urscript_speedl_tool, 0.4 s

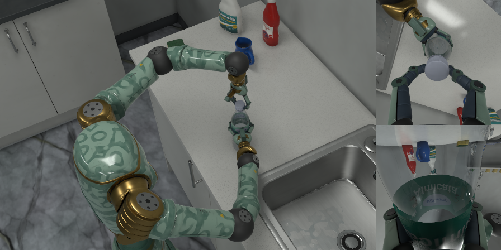R 33 1232 1012, -11 0 99, -99 0 -11, 31, tips 0 -27 95, 0 15 96. L 38 1128 990, 1 100 -1, -78 1 63, 23, tips 0 15 95, 0 -18 95. Camera 1330, -8 77 63, 99 11 0

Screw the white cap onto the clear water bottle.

speedl(in_tool([0.000, 0.001, 0.000, 0.00, 0.00, 0.00]), a=5) # right
rq_move(204) # right
set_thumb([0.000, 0.000, 0.000]) # right
set_index([0.000, 0.000, 0.000]) # right
speedl(in_tool([0.000, -0.002, 0.001, -0.01, 0.01, 1.96]), a=5) # left
rq_move(229) # left
set_thumb([0.000, 0.000, 0.000]) # left
set_index([0.000, 0.000, 0.000]) # left
